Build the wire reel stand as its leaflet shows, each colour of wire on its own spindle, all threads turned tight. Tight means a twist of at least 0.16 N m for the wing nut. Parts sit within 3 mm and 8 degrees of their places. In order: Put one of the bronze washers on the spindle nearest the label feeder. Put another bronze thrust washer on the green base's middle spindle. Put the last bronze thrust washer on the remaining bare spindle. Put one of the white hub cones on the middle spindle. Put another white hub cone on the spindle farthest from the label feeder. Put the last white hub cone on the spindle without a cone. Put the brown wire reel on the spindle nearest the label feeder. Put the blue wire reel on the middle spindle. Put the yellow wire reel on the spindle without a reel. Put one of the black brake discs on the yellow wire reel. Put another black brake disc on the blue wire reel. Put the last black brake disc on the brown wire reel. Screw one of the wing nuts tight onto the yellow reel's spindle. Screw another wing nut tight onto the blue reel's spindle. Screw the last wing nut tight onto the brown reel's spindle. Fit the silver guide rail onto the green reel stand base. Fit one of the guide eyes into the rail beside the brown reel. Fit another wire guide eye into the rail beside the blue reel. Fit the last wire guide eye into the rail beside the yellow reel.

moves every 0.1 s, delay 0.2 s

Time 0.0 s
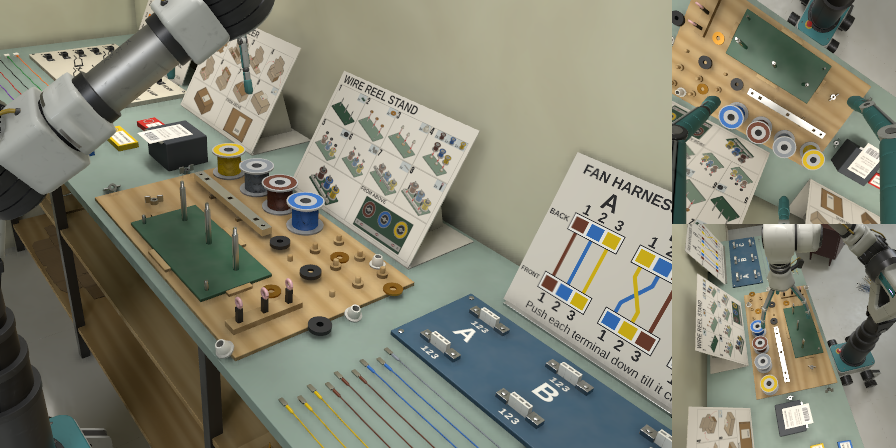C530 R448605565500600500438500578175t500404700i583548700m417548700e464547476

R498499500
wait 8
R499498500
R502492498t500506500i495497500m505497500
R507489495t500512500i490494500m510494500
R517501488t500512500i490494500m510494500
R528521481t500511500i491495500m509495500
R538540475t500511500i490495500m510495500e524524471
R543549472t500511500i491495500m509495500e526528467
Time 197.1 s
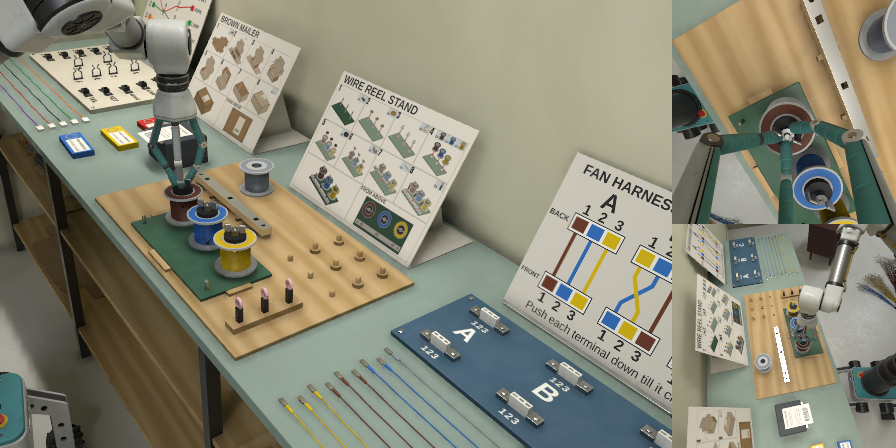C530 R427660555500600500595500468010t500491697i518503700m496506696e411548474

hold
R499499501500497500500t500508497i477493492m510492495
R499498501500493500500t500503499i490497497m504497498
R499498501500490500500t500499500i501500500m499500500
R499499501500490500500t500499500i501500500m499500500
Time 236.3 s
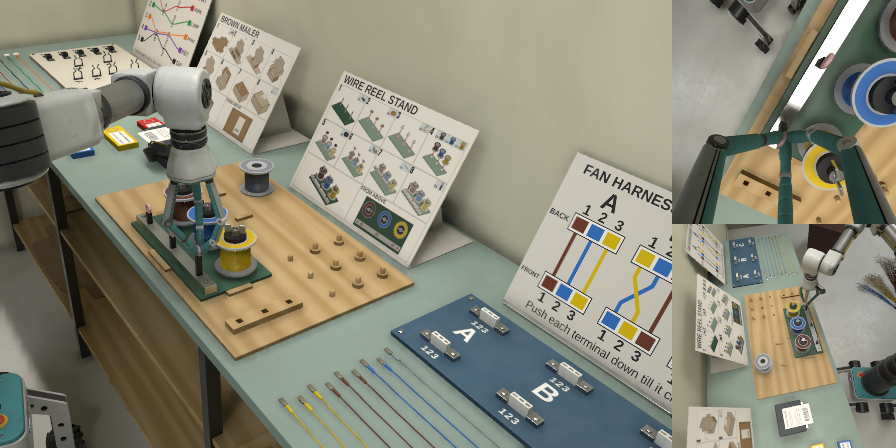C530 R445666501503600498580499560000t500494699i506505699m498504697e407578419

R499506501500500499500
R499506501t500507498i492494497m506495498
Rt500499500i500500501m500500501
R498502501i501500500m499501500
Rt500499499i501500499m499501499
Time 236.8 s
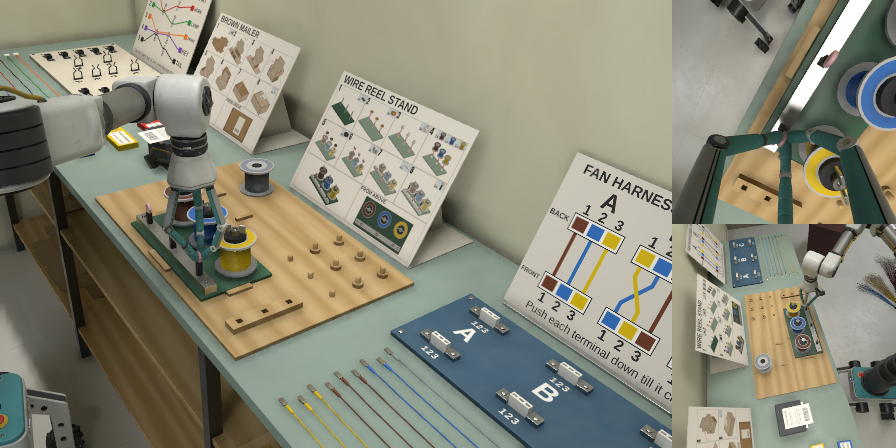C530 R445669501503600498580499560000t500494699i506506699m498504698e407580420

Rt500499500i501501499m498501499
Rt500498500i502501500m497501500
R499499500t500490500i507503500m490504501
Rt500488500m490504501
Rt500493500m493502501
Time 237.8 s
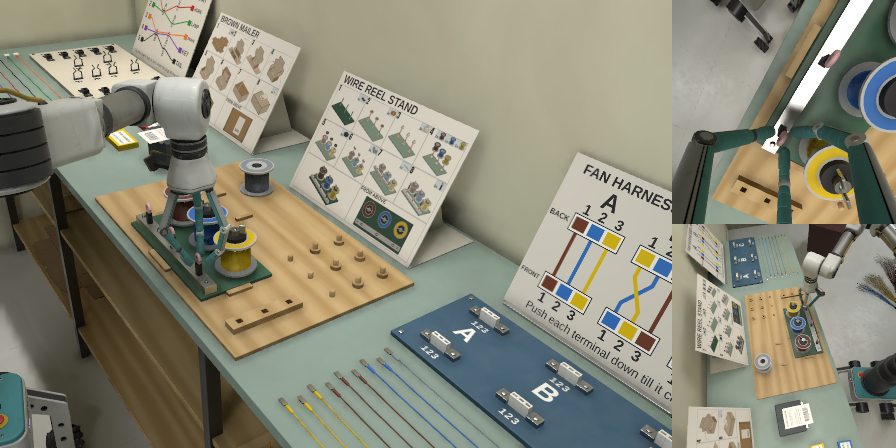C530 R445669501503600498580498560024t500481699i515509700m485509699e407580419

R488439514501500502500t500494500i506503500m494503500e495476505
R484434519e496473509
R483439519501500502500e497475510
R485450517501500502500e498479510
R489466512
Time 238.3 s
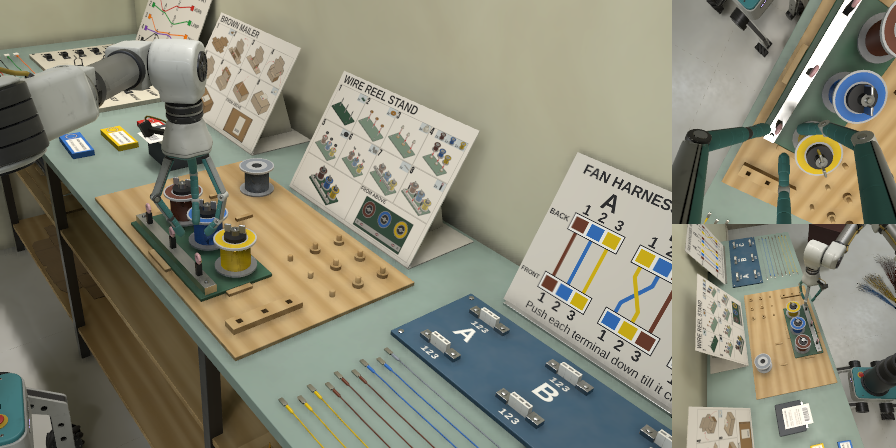C530 R443652505502600499580499560040t500474700i522513700m477513699e405573421

R494481507
hold
hold
R498498501
hold
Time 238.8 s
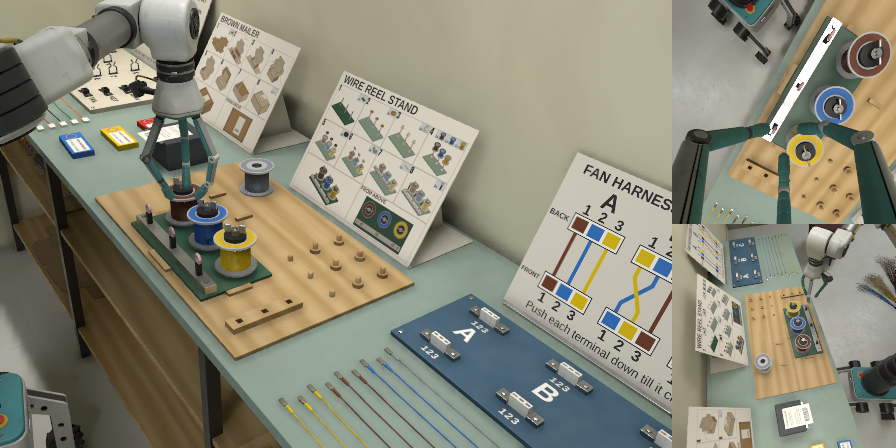C530 R439639509500600500580499560040t500473700i523513700m477513699e405567424

hold
hold
hold
hold
R498499501
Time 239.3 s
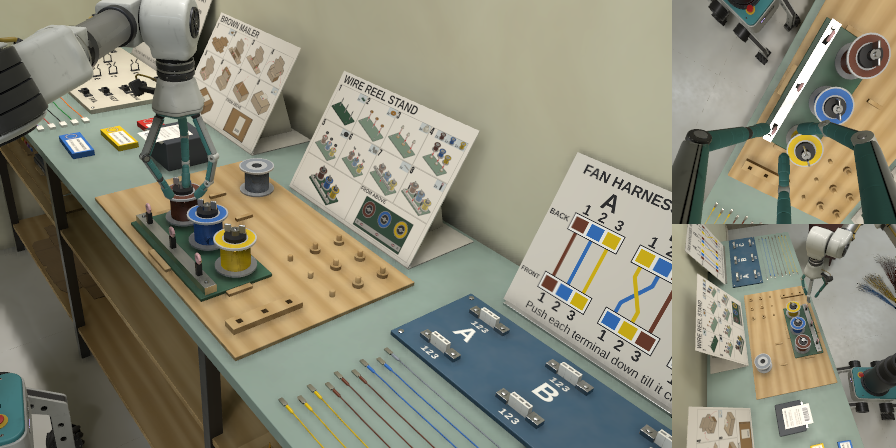C530 R439639509500600500580500560040t500473700i523513700m477513699e405567424

hold
hold
hold
hold
hold
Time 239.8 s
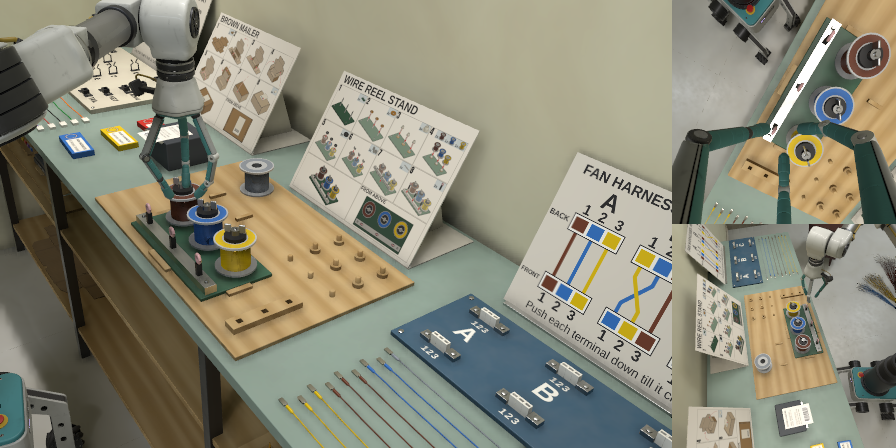C530 R439639509500600500580500560040t500473700i523513700m477513699e405567424

done
